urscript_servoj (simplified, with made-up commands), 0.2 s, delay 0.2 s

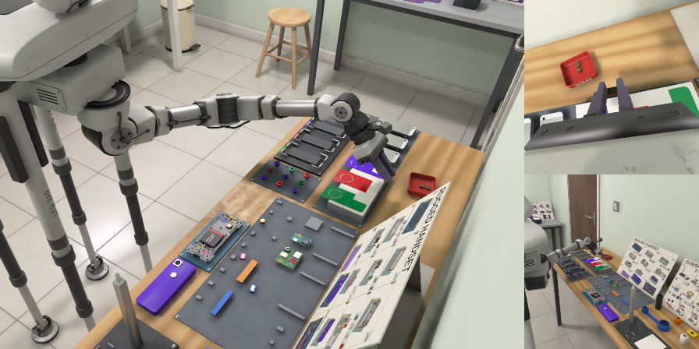R joints -67 75 68 77 104 63 6, 910 287 68, 69 -14 -71, -18 -98 1, 19. Torso joints 491. Base. Camera 918 -726 870, -26 71 -65, 93 37 3
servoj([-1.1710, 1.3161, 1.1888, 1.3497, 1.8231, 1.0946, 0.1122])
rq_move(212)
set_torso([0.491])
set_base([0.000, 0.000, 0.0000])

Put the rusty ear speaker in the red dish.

servoj([-0.9652, 1.3855, 1.1911, 0.9611, 1.9191, 0.9798, 0.0324])
rq_move(255)
